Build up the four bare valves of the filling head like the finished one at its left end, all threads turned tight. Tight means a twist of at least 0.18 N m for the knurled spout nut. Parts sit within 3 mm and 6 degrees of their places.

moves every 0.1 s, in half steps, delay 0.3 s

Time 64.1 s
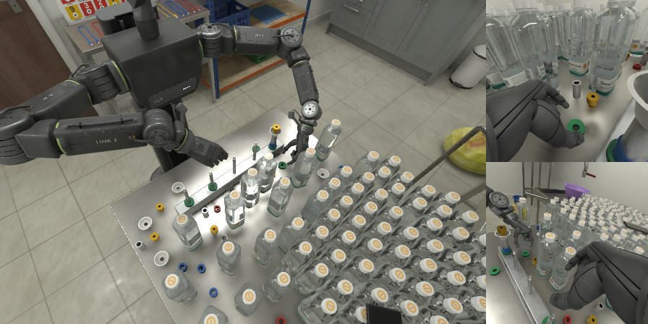C556 R483643355516591538592500461028t513511605i513567605m505537562r492534556l482533550e380598332 L548692388443581486475500597029t512489605i513432606m506464562r492466556l482467550e547627482

L492534495
L489546493
L489548493e497538484
L492540495
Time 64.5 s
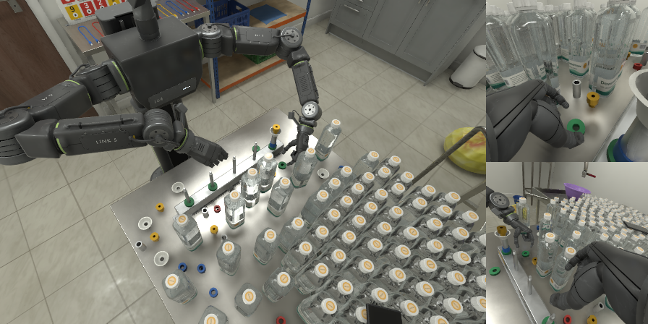C556 R483643355516591538592500461028t513511605i513567605m505537562r492534556l482533550e380598332 L548693388443581486475500597029t512489605i513432606m506464562r492466556l482467550e547627482

L492532497t500497500i500503500
L494520499t500494500i500505500
L496512500i500505500
Lt500495500i500506500
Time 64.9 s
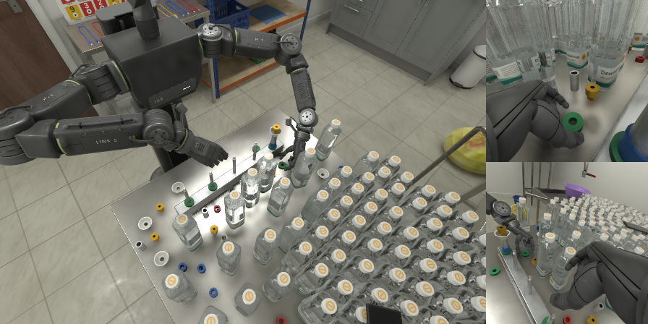C556 R483643355516591538592500461028t513511605i513567605m505537562r492534556l482533550e380598332 L546700387443581486476500597029t512489605i513432606m506464562r492466556l482467550e547632479

Lt499495500i500506500
Li500506500
Lt499495500i500507500
Lt499494499i500508499
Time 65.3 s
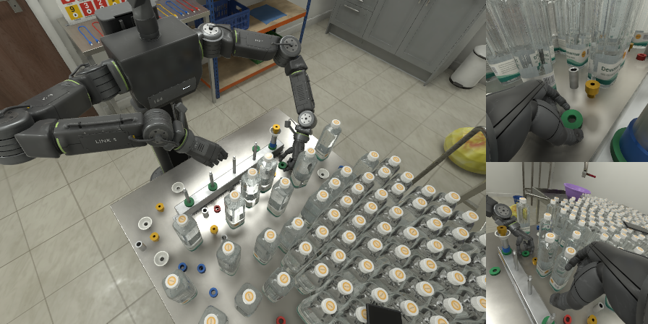C556 R482643355516591538592500461028t513511605i513567605m505537562r492534556l482533550e380598332 L546702387443581485475500597022t514485605i513437606m506464562r492466556l482467550e547634479

Lt499496499i500506499
Lt500491498i501511497m500500499r500500498l500500499
Lt500485496i501516495m500500497l501500498
Lt500484496i501517495r500500497
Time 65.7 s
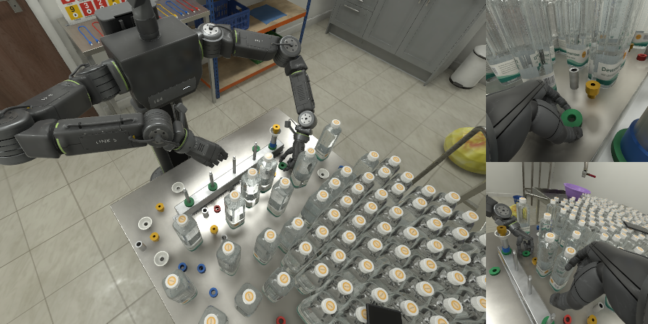C556 R483643355516591538592500461028t513511605i513567605m505537562r492534556l482533550e380598332 L546702386443581485475500597019t514482605i513439606m506464562r492466556l482467550e547634479

Lt500484496i502516496m500500497l501500498
Lm500500497r500500498l500500498
L498488502r500500498l500500498
L496456502
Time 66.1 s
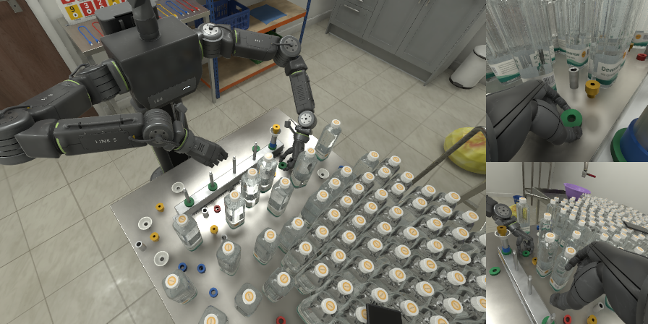C556 R482643355516591538592500461028t513511605i513567605m505537562r492534556l482533550e380598332 L546702386443581485475500597017t514482604i512441605m506464559r492466553l483467548e547634479

L496414502500496500500t500487497i501514497m500500497r500500498l500500498
L498374502500490500500t500492498i501509498r500500498
L494350502500482500500t500492499l500499498e500422546
Re502500500 L488340499500472500500t500490498i501510497m500499499r500499498e494416547
